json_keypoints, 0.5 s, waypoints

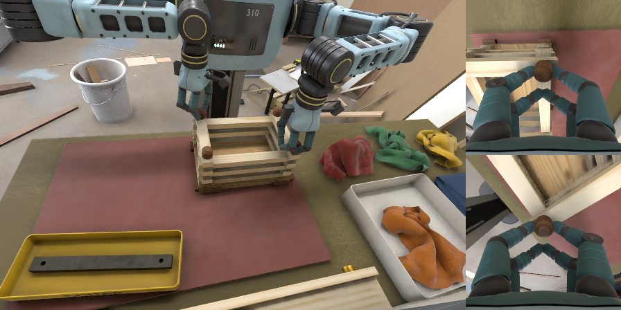R 301 -133 159, 1 0 -100, 85 -52 1, 19, tips 19 -17 130, 19 19 131, -19 5 127, -19 -6 127. L 447 94 159, 0 1 -100, 100 -1 0, 19, tips 19 17 131, 19 -18 131, -19 -6 127, -19 5 127. Base. Camera 790 -162 551, -62 20 -76, 17 98 12
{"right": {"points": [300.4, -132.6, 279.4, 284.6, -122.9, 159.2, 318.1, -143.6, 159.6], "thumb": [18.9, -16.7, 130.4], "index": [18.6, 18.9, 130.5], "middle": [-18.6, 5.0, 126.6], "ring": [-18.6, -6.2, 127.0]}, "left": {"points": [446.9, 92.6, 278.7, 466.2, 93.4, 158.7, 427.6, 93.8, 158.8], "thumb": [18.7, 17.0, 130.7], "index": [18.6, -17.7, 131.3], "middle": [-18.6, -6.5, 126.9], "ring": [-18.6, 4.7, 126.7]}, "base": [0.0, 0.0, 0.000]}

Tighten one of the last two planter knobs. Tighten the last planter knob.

{"right": {"points": [292.2, -112.3, 279.4, 295.7, -101.2, 159.3, 289.7, -125.6, 159.5], "thumb": [18.9, -1.7, 124.3], "index": [18.6, -4.7, 119.7], "middle": [-18.6, -5.6, 120.7], "ring": [-18.6, 5.4, 121.0]}, "left": {"points": [428.5, 106.5, 278.7, 432.5, 95.5, 158.7, 425.5, 118.5, 158.8], "thumb": [18.5, -0.3, 123.4], "index": [18.6, 8.4, 119.4], "middle": [-18.6, 5.0, 121.3], "ring": [-18.6, -6.5, 120.4]}, "base": [0.1, -0.1, 0.000]}
